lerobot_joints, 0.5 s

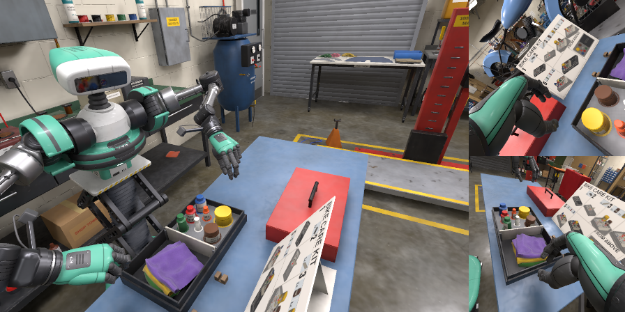R joints 65 66 -44 81 118 -82 -36, 512 -312 166, -22 30 -93, 61 78 11, 20, tips 15 29 124, 23 65 125, 7 64 125, -10 40 66, -21 39 60. L joints 124 53 -111 117 58 -46 55, 561 98 211, 29 -5 -95, -86 42 -29, 44, tips 15 -17 124, 24 -76 125, 6 -76 126, -10 -40 66, -21 -39 59. Torso joints 228. Base. Camera 983 -445 663, -51 70 -49, 82 56 -5
{"right_j1.pos": 65.5, "right_j2.pos": 65.8, "right_j3.pos": -44.4, "right_j4.pos": 80.8, "right_j5.pos": 117.8, "right_j6.pos": -81.9, "right_j7.pos": -35.9, "right_grip.pos": 21, "right_thumb_x.pos": 14.7, "right_thumb_y.pos": 29.2, "right_thumb_z.pos": 124.3, "right_index_x.pos": 23.4, "right_index_y.pos": 64.5, "right_index_z.pos": 125.1, "right_middle_x.pos": 6.6, "right_middle_y.pos": 64.4, "right_middle_z.pos": 125.4, "right_ring_x.pos": -9.9, "right_ring_y.pos": 40.5, "right_ring_z.pos": 65.8, "right_little_x.pos": -21.4, "right_little_y.pos": 38.8, "right_little_z.pos": 59.6, "left_j1.pos": 123.8, "left_j2.pos": 52.7, "left_j3.pos": -110.9, "left_j4.pos": 117.0, "left_j5.pos": 58.4, "left_j6.pos": -46.3, "left_j7.pos": 55.2, "left_grip.pos": 46, "left_thumb_x.pos": 14.7, "left_thumb_y.pos": -17.0, "left_thumb_z.pos": 124.4, "left_index_x.pos": 23.6, "left_index_y.pos": -76.3, "left_index_z.pos": 125.4, "left_middle_x.pos": 6.4, "left_middle_y.pos": -76.0, "left_middle_z.pos": 125.6, "left_ring_x.pos": -9.9, "left_ring_y.pos": -40.2, "left_ring_z.pos": 66.1, "left_little_x.pos": -21.5, "left_little_y.pos": -38.7, "left_little_z.pos": 59.3, "t1.pos": 227.6, "forward.pos": 0.0, "left.pos": 0.0, "turn_left.pos": 0.0}

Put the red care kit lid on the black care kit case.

{"right_j1.pos": 53.5, "right_j2.pos": 78.1, "right_j3.pos": -41.7, "right_j4.pos": 88.5, "right_j5.pos": 128.9, "right_j6.pos": -68.8, "right_j7.pos": -32.3, "right_grip.pos": 21, "right_thumb_x.pos": 14.5, "right_thumb_y.pos": 28.6, "right_thumb_z.pos": 124.3, "right_index_x.pos": 23.2, "right_index_y.pos": 64.8, "right_index_z.pos": 125.0, "right_middle_x.pos": 6.5, "right_middle_y.pos": 64.9, "right_middle_z.pos": 125.5, "right_ring_x.pos": -9.9, "right_ring_y.pos": 40.5, "right_ring_z.pos": 65.9, "right_little_x.pos": -21.2, "right_little_y.pos": 38.8, "right_little_z.pos": 59.7, "left_j1.pos": 120.5, "left_j2.pos": 58.2, "left_j3.pos": -111.5, "left_j4.pos": 110.9, "left_j5.pos": 49.6, "left_j6.pos": -47.1, "left_j7.pos": 65.1, "left_grip.pos": 46, "left_thumb_x.pos": 14.8, "left_thumb_y.pos": -16.9, "left_thumb_z.pos": 124.4, "left_index_x.pos": 23.6, "left_index_y.pos": -76.4, "left_index_z.pos": 125.4, "left_middle_x.pos": 6.4, "left_middle_y.pos": -76.0, "left_middle_z.pos": 125.6, "left_ring_x.pos": -9.9, "left_ring_y.pos": -40.3, "left_ring_z.pos": 65.5, "left_little_x.pos": -21.0, "left_little_y.pos": -38.9, "left_little_z.pos": 59.1, "t1.pos": 228.7, "forward.pos": 0.0, "left.pos": 0.0, "turn_left.pos": 0.0}
